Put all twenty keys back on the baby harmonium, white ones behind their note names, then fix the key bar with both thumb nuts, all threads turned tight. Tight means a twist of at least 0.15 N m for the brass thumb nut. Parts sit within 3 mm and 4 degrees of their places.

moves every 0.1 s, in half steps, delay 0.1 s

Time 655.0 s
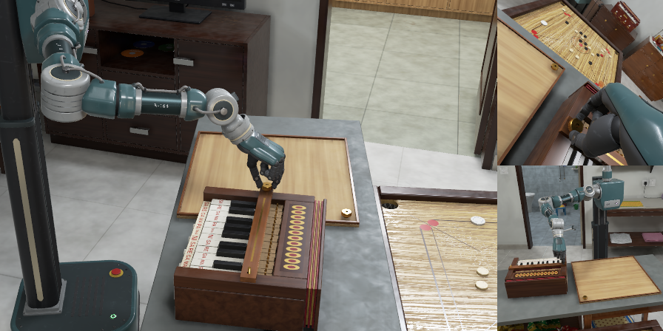C530 R515704594501600502599499488006t513533624i515564626m507544564r490541557l479540552e409645579

R496496499500544502500
R496496499500542502500
R496498499500540500500t510530487r500502499l500501500
R494498499498538500500t513530487i506466484
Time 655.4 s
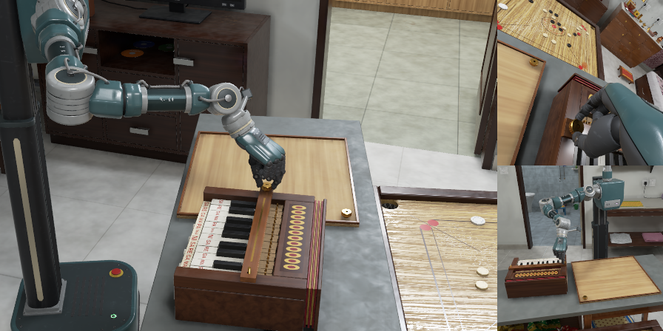C530 R515704595501600503591500459006t508533623i516563626m507545563r490542556l478541551e411648580

R494498499498538502500
R494498499498532502500t515530486
R492498499500522502500
R496498501500500500500t518530486
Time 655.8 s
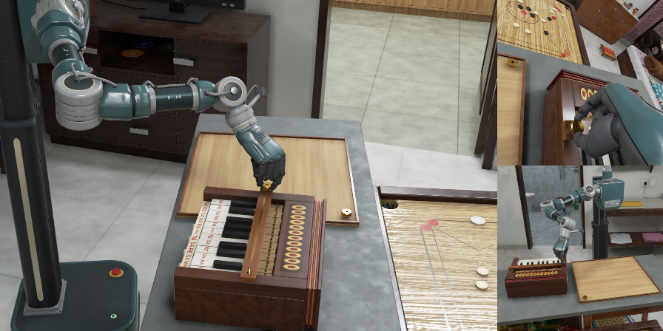C530 R516704595502600502579500439003t507536622i517563626m507545563r490543556l478542551e415651582

Rt508525489i504471486
hold
hold
hold
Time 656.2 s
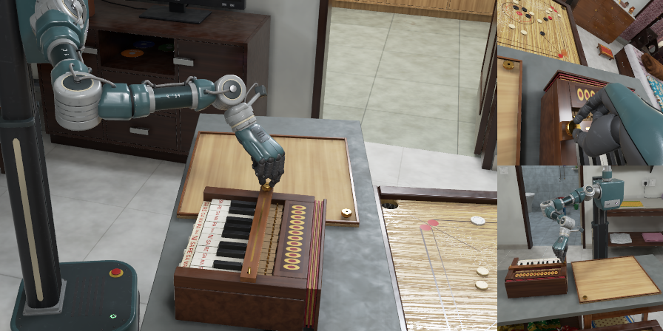C530 R515703594502600502580499439000t511537622i517558625m507545563r490543556l478542551e414651582

R495504505t507526488i504472485
R495498507500498502500
R495488507
R495480507
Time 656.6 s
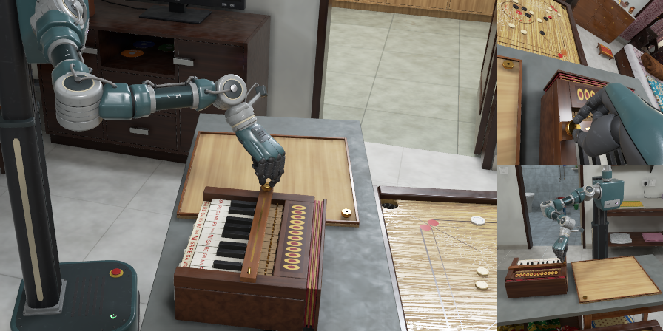C530 R515703594501600502580500440000t511538622i517558625m507545563r490543556l478542551e414651582

R495478507
R495478507
Rt507522490i505473486
Ri504477488
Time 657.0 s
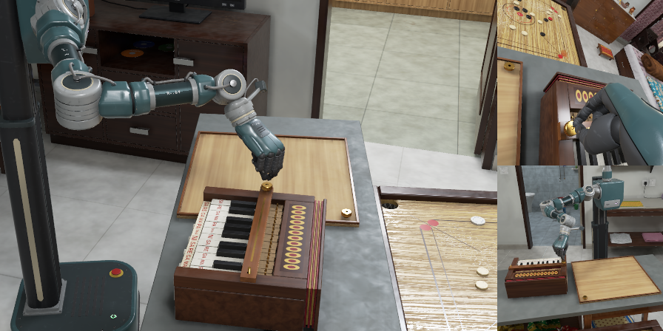C530 R515699595502600502580499440000t511545620i518550622m507545563r490543556l478542551e414650581

Rt504492505i498508504m499499512r500497510l501497509
Rt505495504i499504503
Rt504498503i499502502
Rt502502501i500497500r500500503
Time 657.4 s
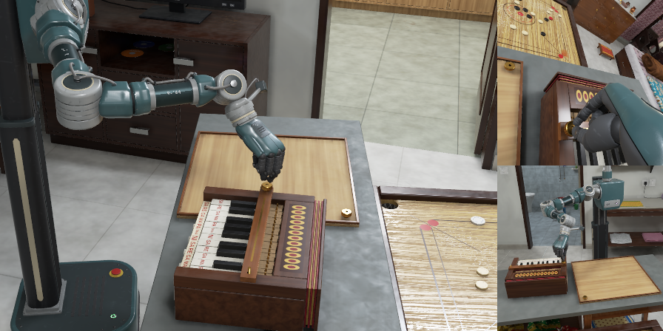C530 R515700594501600502580500440000t514540624i516555625m506543574r490540565l479539559e414650582

R498494500t501502499i501495499
R497490496500502498500t502516494i503484493m500500498r500500498l500501498
Rt503522491i504478490m500500497r500500497l501500497
Rt502513496i502488495r500500497l501501497
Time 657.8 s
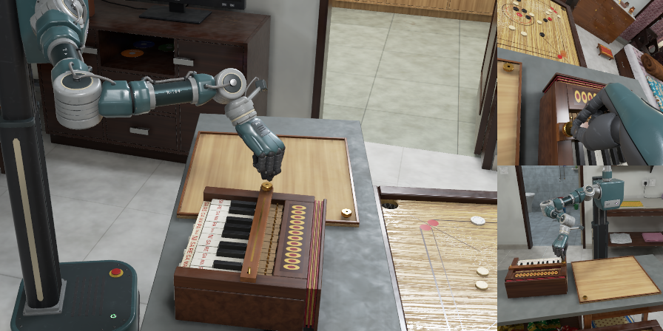C530 R515699594502600502580499440000t514542624i517551625m506544573r490540564l479539558e414650581

R498498502t501503499i500498499m500500497r500500497l501501497
R498496502500496500500t501500500i500500499l500500499
R496490503500488500500t501492500i500507501m501500500r500500501l501500501
R496486503500480500500t500483500i499515501m500500502l500500502
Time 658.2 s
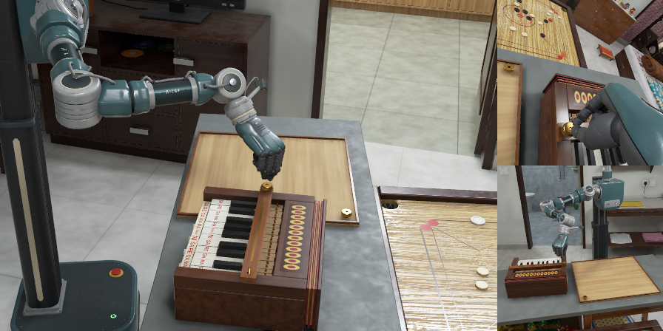C530 R515698594502600502582500443000t515541624i517554625m506544570r490540562l479540556e413649581

R496490503500472500500t500481500i498518501m500499503r500501503l500500502
R498496502500466500500m500500502r500500502l500500502
R498496500500464498500m500500502r500500502
R498496502500464498500t500498500
